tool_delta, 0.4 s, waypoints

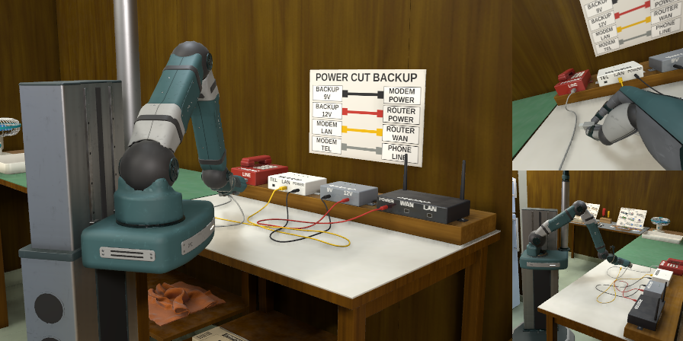R -100 386 1797, -40 53 75, 88 -1 48, 1, tips 16 35 124, 16 57 125, 6 45 65. Base. Camera 453, 0 17 99, 100 1 0

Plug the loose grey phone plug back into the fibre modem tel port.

R505500498501497499499t501507498i501493498m500500500 B500500500
